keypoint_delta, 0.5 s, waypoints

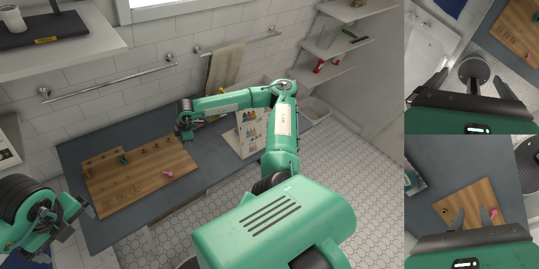R -15 820 607, -1 100 -1, 30 0 -95, 35. L -270 585 145, 0 100 0, 54 0 84, 110. Base. Camera 957, 6 78 63, 100 -8 0

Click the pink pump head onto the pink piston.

R446549402531500504477501501 L500500500 B500500500
